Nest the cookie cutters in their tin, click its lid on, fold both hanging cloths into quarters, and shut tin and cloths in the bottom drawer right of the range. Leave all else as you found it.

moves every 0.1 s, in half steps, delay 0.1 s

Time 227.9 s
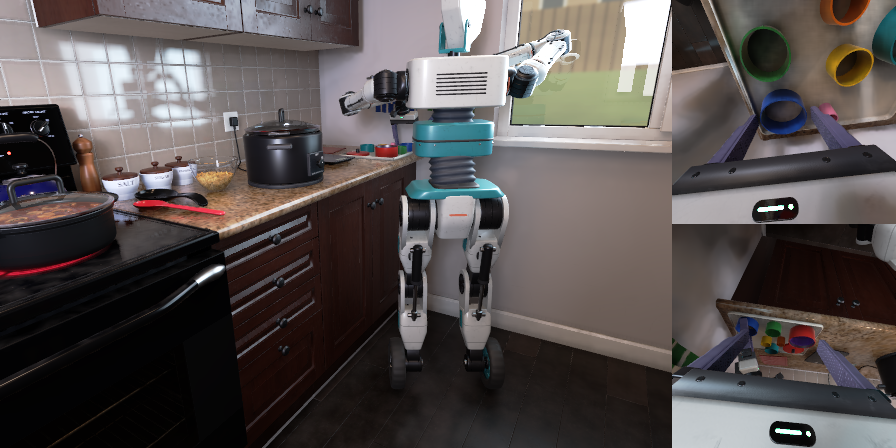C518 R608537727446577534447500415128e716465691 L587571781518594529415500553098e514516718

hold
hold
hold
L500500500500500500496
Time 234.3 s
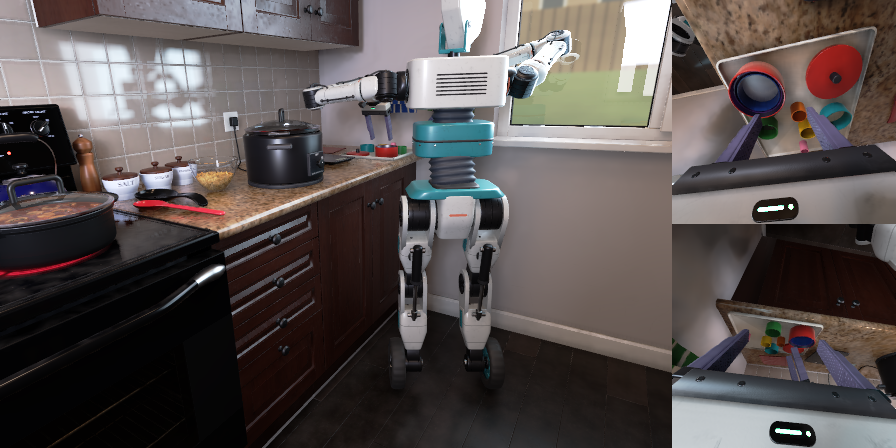C518 R608537727446577534447500415128e716465691 L549558753520594528419500559084e478508688

L471502573500510500500
L471502573502508502500
L471502573502508502500
L469502573502508500500
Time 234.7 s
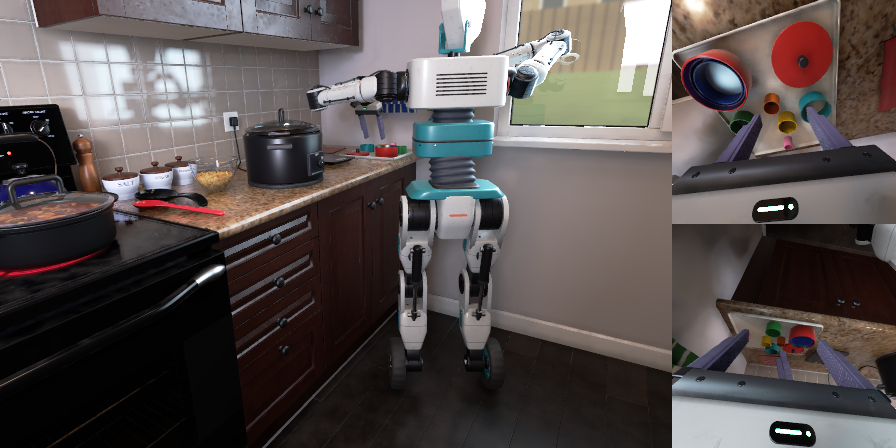C518 R608537727446577534447500415128e716465691 L543558769522594525424500565084e482509694

L471504571502508500500
L474510565502508500500
L480522545
L489532526502502502500
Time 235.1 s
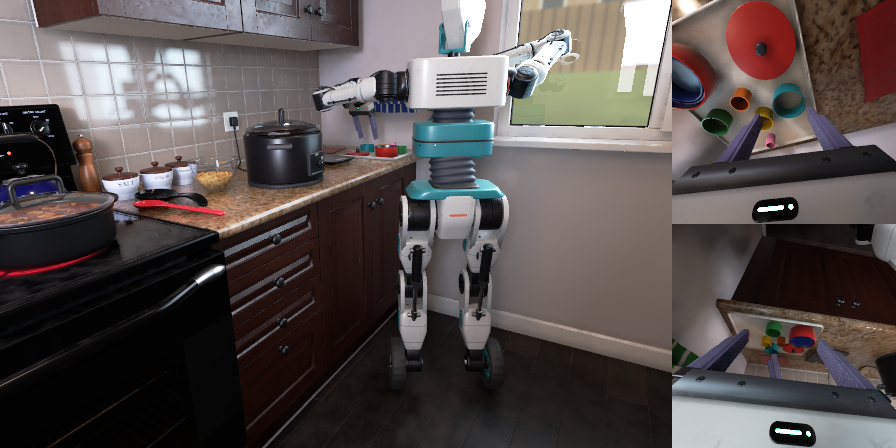C518 R608537727446577534447500415128e716465691 L537561783524594524428501569084e487510700

L496534512
L500530504
L500524500
L500518500
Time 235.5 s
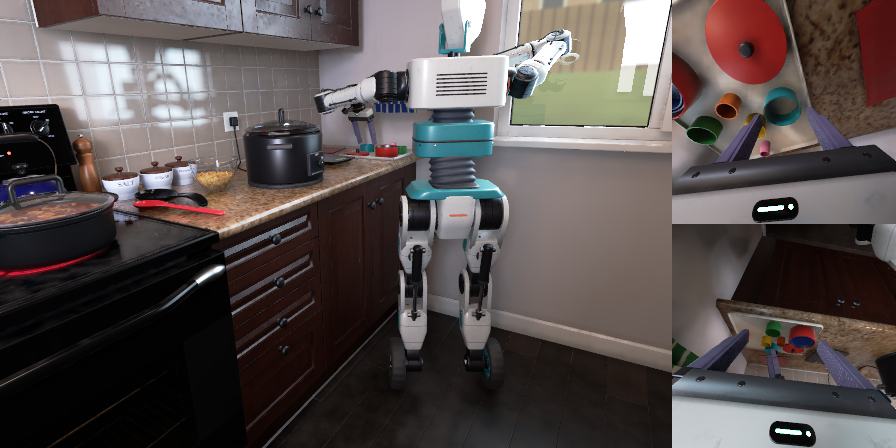C518 R608537727446577534447500415128e716465691 L537567784523594524428500570084e488512701

L500518500
L500516500
L500510500
hold
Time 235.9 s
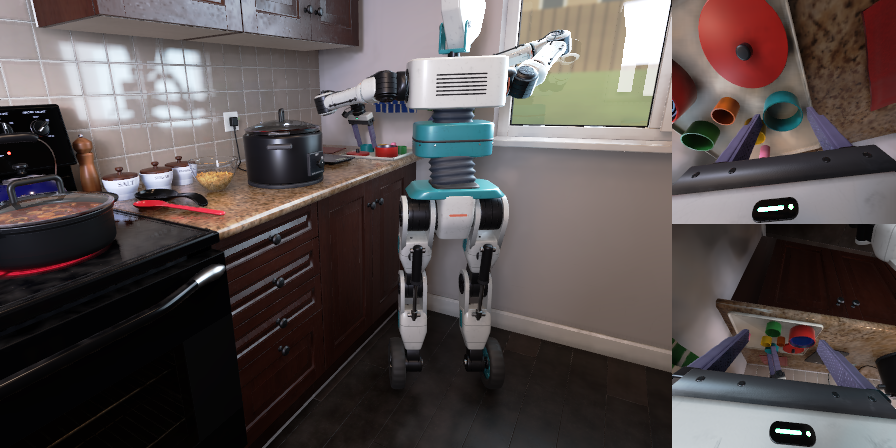C518 R608537727446577534447500415128e716465691 L537571784523594525428500570084e488514700

hold
L500500500500500500496
hold
hold
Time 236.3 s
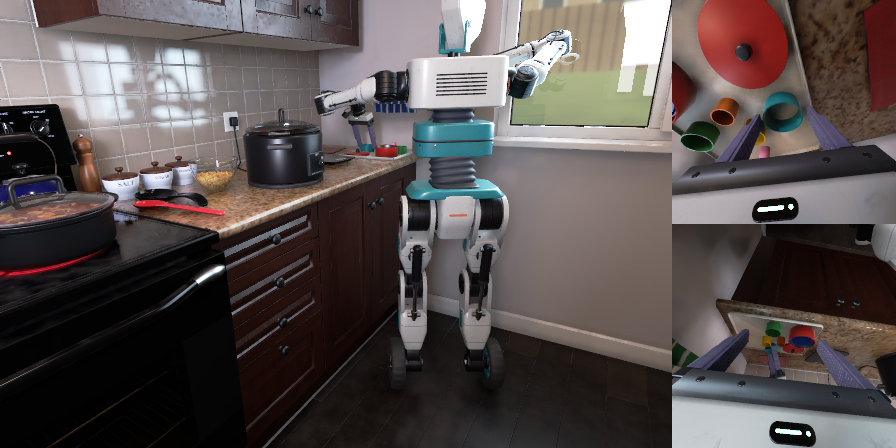C518 R608537727446577534447500415128e716465691 L537571784523594525428500570080e488514700

L500500500500500500496
hold
L500500500500500500496
hold
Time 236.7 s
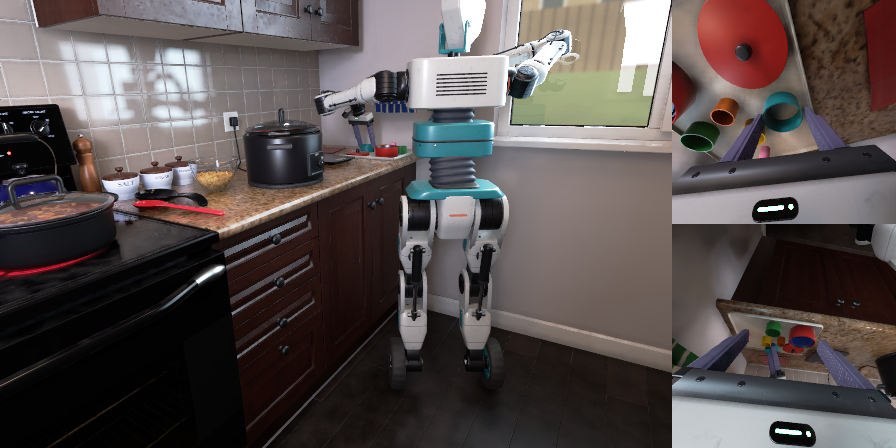C518 R608537727446577534447500415128e716465691 L537571784523594525428500570072e488514700

L500500500500500500496
hold
L500500500500500500496
hold
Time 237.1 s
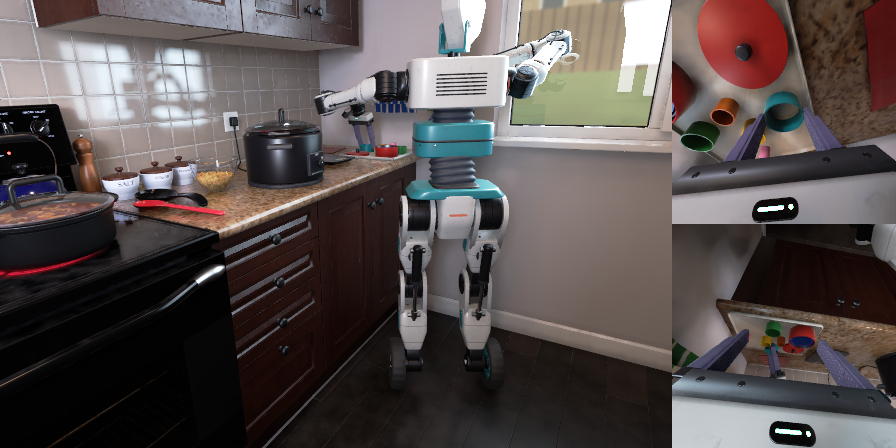C518 R608537727446577534447500415128e716465691 L537571784523594525428500570069e488514700

hold
hold
hold
L500486500e496486498
